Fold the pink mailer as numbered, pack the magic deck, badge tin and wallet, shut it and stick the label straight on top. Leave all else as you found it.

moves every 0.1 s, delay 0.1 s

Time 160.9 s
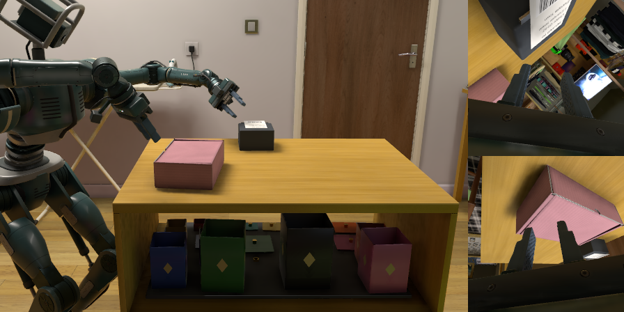C517 R450588567544584532438503578031e353541531 L510590683551538423555417496042e418570765

L511501516507514487500
L510501516507513488500
L511501517506513488500
L511501517507514488500
L511502517507514488500e513492489
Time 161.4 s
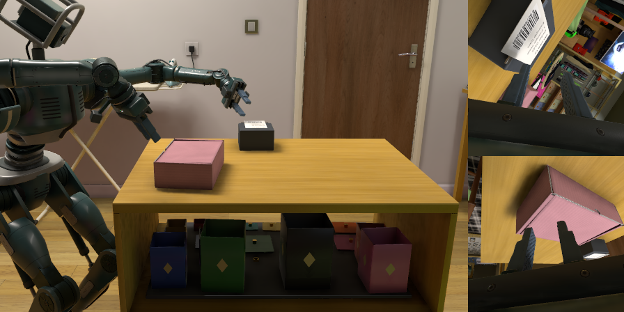C517 R450588567544584532438503578031e353541531 L516590693538538416528408472042e423568762

L510501515506513488500e514492489
L507501511505509491500e509494492
L504502507503505495500
L503501505502504496500
L503502504502504496500
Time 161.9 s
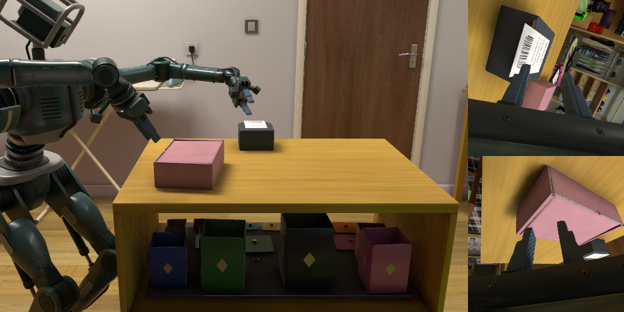C517 R450588567544584532438503578031e353541531 L519591698532539414512408463042e428566758

L503502502503505496500e505504496
Re500500500 L503502503503504497500e506511496
Re500500500 L503507503502503498500e504516497
Re500500500 L502511504501502498500e503519497
Re500500500 L502513503500502498500e503520497
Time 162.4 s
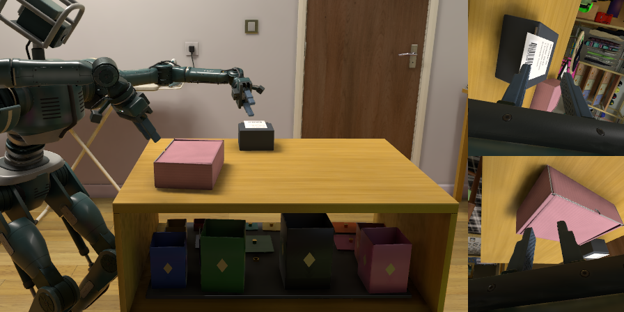C517 R450588567544584532438503578031e353541531 L520594699528541413504409458042e431572756

L502513504e503521496
L503513503500501499500e502521495
L502512503e503519495
L501507502e501512497
L501502502
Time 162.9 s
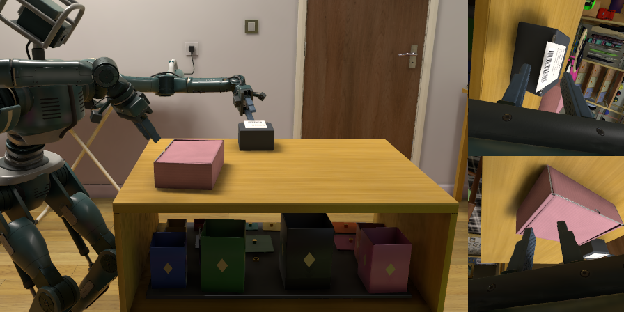C517 R450588567544584532438503578031e353541531 L521600701527541413502409458042e432582754

hold
hold
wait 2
L499500499
hold
hold
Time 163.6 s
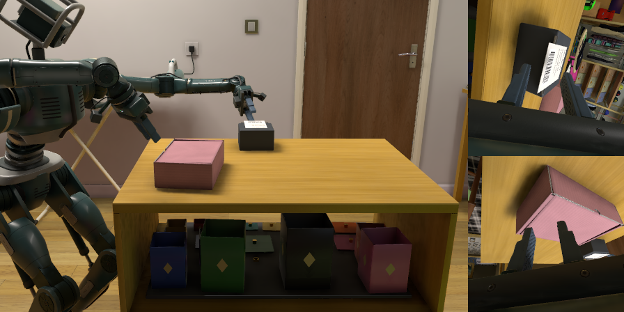C517 R450588567544584532438503578031e353541531 L521600701527541413502409458042e432582754

L501499499
L501499491
L500500482
L500500481
L500500485
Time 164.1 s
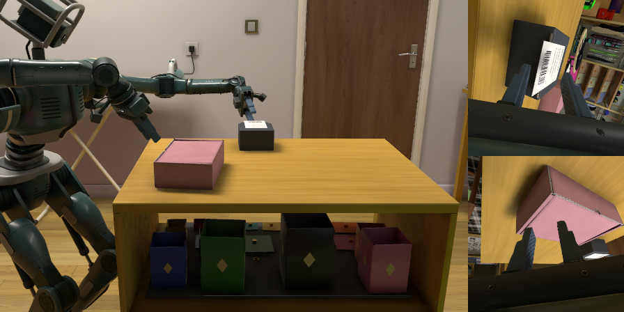C517 R450588567544584532438503578031e353541531 L522600695527541413502409458042e432582753

L500500492
hold
L500500500
L500500500500500499460
L500500500500500499460
L500500500500500500460
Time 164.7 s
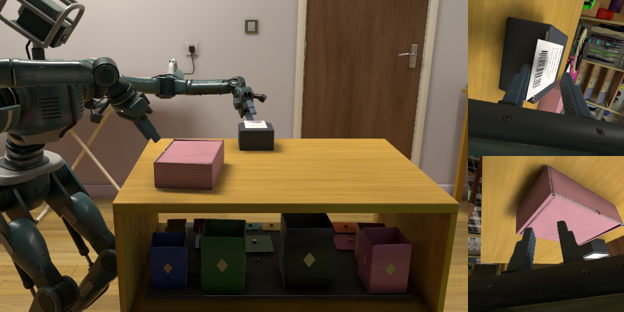C517 R450588567544584532438503578031e353541531 L522600693528541413501409458027e432583753

hold
hold
hold
hold
hold
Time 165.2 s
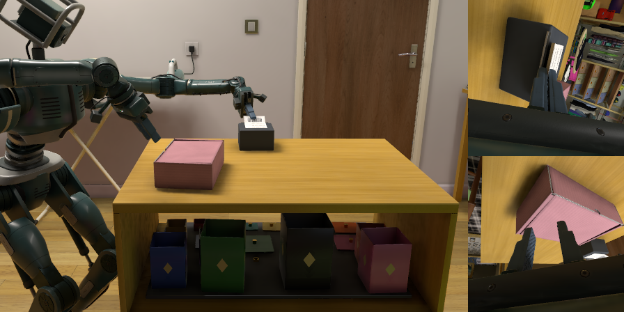C517 R450588567544584532438503578031e353541531 L522600693528541413501409458000e433583753

hold
hold
L500478501
L500458501
L495456494501496500500
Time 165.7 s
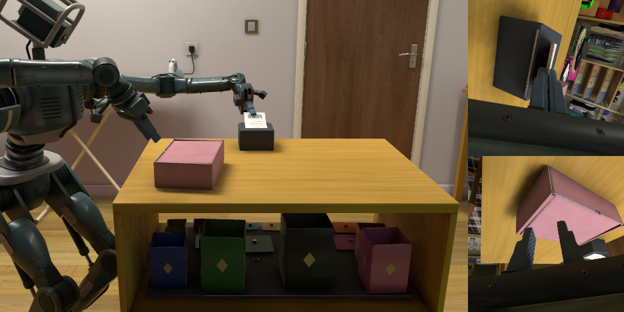C517 R450588567544584532438503578031e353541531 L522591693527541413501409458000e433580753

L489468483501491500500
L483483472500487500500
L478495464500484500500
L477501462500484500500
L478501464499485500500
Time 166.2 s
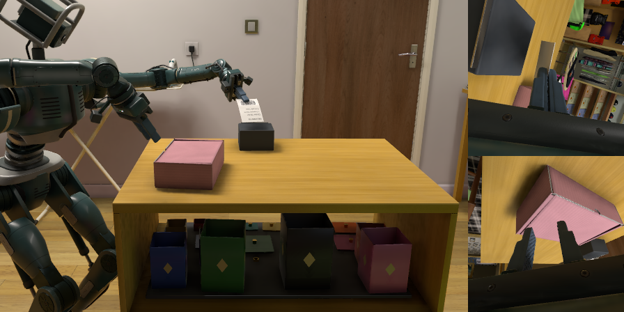C517 R450588567544584532438503578031e353541531 L512583678548542423512410458000e425574761

L479500466499486500500
L480499467500486500500
L480499467500486500500
L479500465499484500500
L477500463499483499500
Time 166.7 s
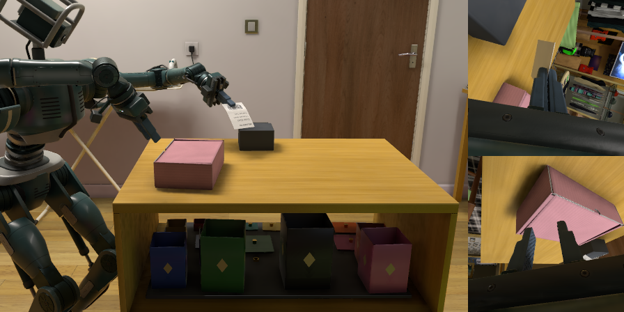C517 R450588567544584532438503578031e353541531 L499583657568542440524410464000e429576757

L477497461499482499500e535518461
L476497461499481499500e539518449
L475498462500481499500e539517437
L475499462500481500500
L475500461500482500500e529503422
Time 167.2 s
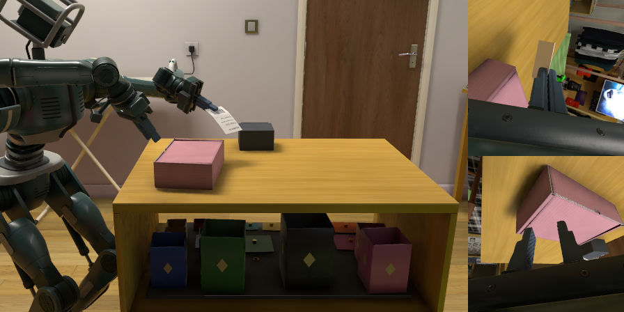C517 R450588567544584531438503578031e353541531 L485583635585541467534409475000e449586727

R503500501500499500500 L474500461500482500500e522485422
R516502509500492500500 L473500462500482500500e514474423
R530504516500486500500 L473501463500483500500e505465426
R533505517500486500500 L477502467500485500500
R527503515500487500500 L481501473500488500500e491438452
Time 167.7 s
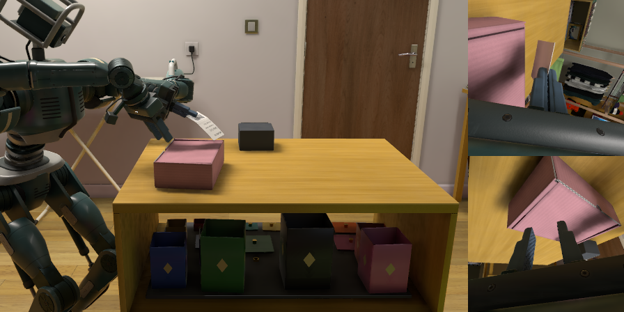C517 R460590572538584538426503567031e366544536 L473583616591541492540409486000e455571687

R524503513500488499500 L482500476500489500500e484434458
R528503514500487499500 L481499474500487500500e474447450
R534504517500485500500 L477501468500485501500e465461442
R525504514500489500500 L482500475500488500500e471477457
R510502506 L491500490e487492482
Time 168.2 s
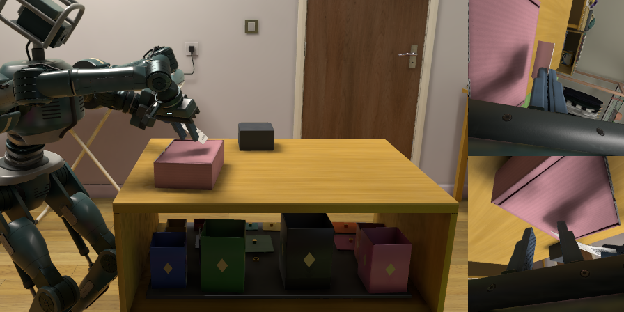C517 R475592581527584547412502547031e385551551 L462583601590540515541409496000e441545661

R502498500500500499500 L498500499
hold
hold
R500500499
R500500499
R500500498 L500501500
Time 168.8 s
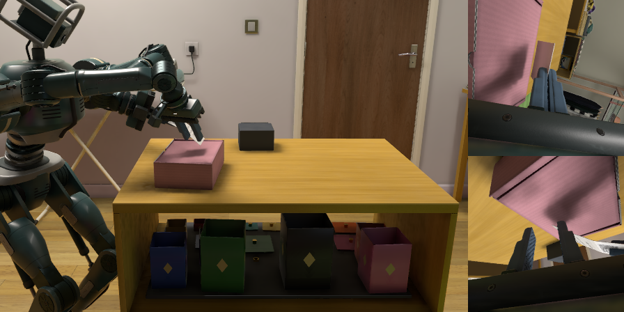C517 R475592581527584547412503547031e386551551 L462583601590540515542409495000e441545660

hold
hold
hold
R502506519 L502521498e496499495
R504513538 L504540497e492499489
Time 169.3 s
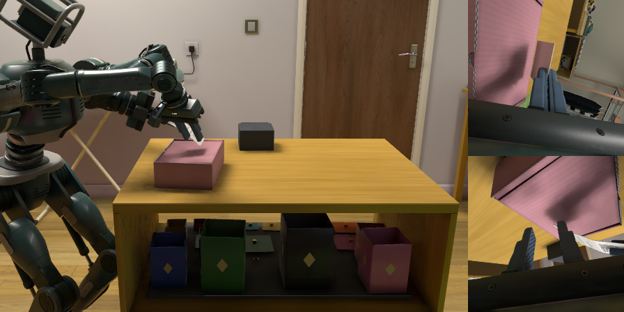C517 R476592581528584547412503547031e386551552 L462584601590541515542409496000e440545659

R504520544 L504539498e492500488
R504522538 L502528499e493500490
R503522525 L500515499e496500495
R501520511 L500505499500500501500
R500513503
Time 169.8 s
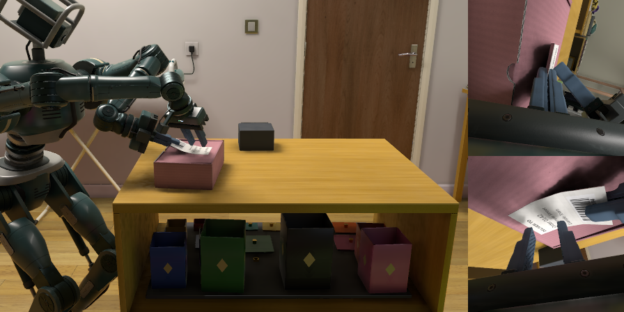C517 R478603600527584546412503547031e389554556 L463600600590540515541409495000e437545655

R500508501 L500499499500500500512
R500508501 L500496499e498495500
L497492500500500500500e495487501
L484487505500500505500e489475502
R500503500 L472483510501500510500e483463506
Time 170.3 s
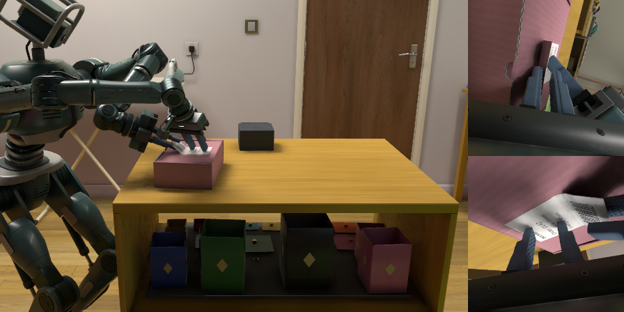C517 R478604600528584547412503547031e390555556 L460597601589544515545411496012e435540655

R499493500 L474482514502500514500e488464514
R496483501 L483485518502500516528e500476523
R484483502 L488486521502499517500
R471493503 L490486521502499516500
R477505501 L494490513501500510500
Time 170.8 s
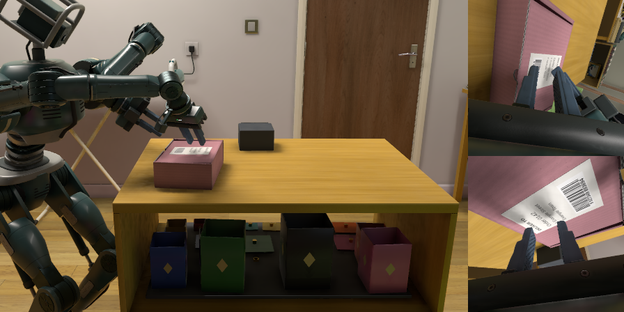C517 R471599601528584546412503547031e385550551 L450588610573567516568427493035e435527667

R490514501
R498517500
R499513499
R500507500
hold
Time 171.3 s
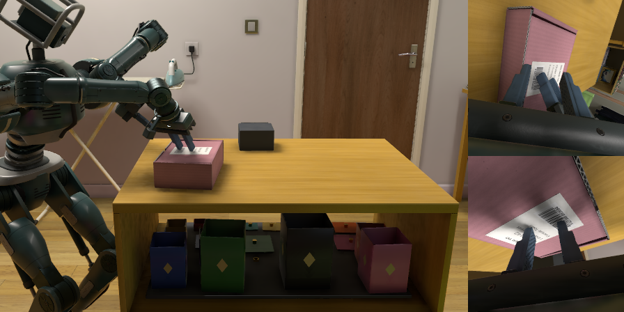C517 R468605601528584547412503547031e383552548 L449587612571569516570429493040e435527669

hold
R500501499
R498486493
R495469485
R489465475
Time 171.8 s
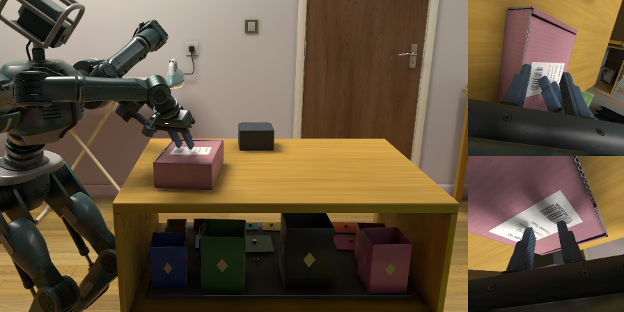C517 R467598598527584547412503547031e381550547 L449587612571569516570429493040e435527669

R484473468e478487484
R482479463
R482481461
R481482462
R482484464
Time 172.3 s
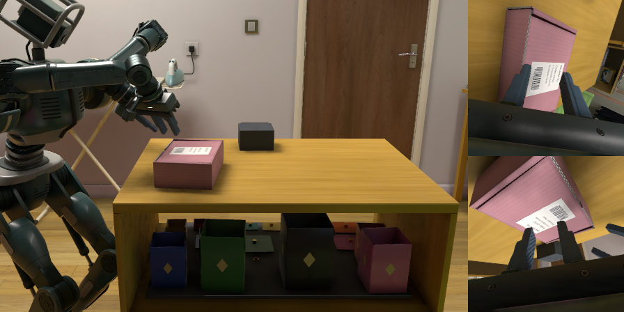C517 R458586578528584547412503547031e369546537 L449587611571569516570429493040e435527669

R489490478
R497497493
hold
hold
hold
hold
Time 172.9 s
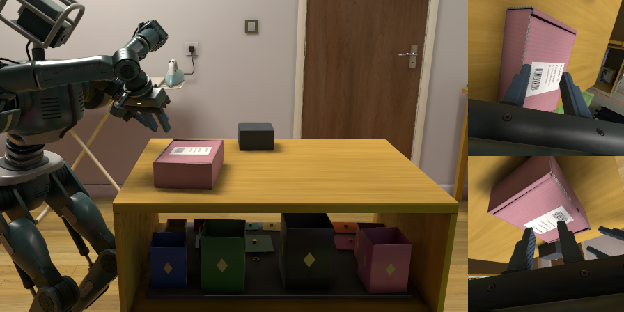C517 R455583572527584547412503547031e366545535 L449587611571569516570429493040e435527669

hold
hold
R500501501
hold
R500500500
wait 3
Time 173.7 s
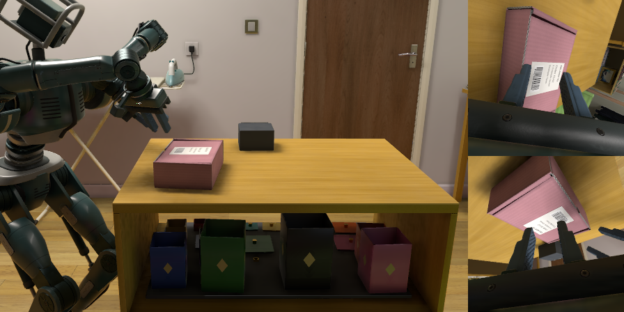C517 R455583572527584547412503547031e366545535 L449587611571569516570429493040e435527669

hold
hold
hold
hold
hold
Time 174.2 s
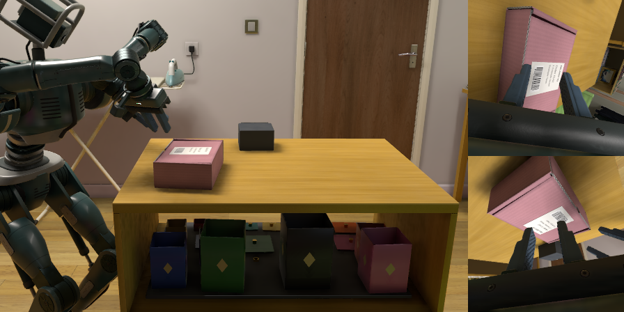C517 R455583572527584547412503547031e366545535 L449587611571569516570429493040e435527669

done
